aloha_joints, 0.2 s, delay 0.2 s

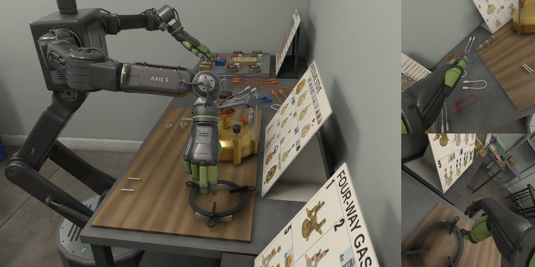R joints 94 61 -104 55 64 -85 96, 497 -639 126, 1 6 -100, -17 -98 -6, 38, tips 15 21 124, 24 73 125, 6 73 125, -10 40 66, -21 39 59. L joints 79 49 -71 126 59 -87 62, 440 139 185, -4 1 -100, -98 20 4, 30, tips 55 -104 74, 27 -144 97, 5 -153 102, -18 -145 97, -40 -123 85. Torso joints 380. Base. Camera 492 -1297 601, -2 89 -46, 100 -1 -5
[1.379, 0.859, -1.246, 2.207, 1.036, -1.512, 1.085, 0.31, 0.055, -0.104, 0.074, 0.027, -0.144, 0.097, 0.005, -0.153, 0.102, -0.018, -0.145, 0.097, -0.040, -0.123, 0.085, 1.639, 1.067, -1.815, 0.957, 1.114, -1.486, 1.680, 0.39, 0.015, 0.021, 0.124, 0.024, 0.073, 0.125, 0.006, 0.073, 0.125, -0.010, 0.040, 0.066, -0.021, 0.039, 0.059, 0.380, 0.000, 0.000, 0.000]

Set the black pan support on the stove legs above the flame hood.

[1.377, 0.860, -1.247, 2.208, 1.033, -1.510, 1.086, 0.31, 0.055, -0.104, 0.074, 0.027, -0.143, 0.097, 0.004, -0.152, 0.103, -0.018, -0.145, 0.097, -0.040, -0.123, 0.085, 1.523, 1.019, -1.819, 0.859, 1.138, -1.386, 1.726, 0.39, 0.015, 0.021, 0.124, 0.024, 0.074, 0.125, 0.006, 0.073, 0.125, -0.010, 0.040, 0.066, -0.021, 0.039, 0.058, 0.381, 0.000, 0.000, 0.000]
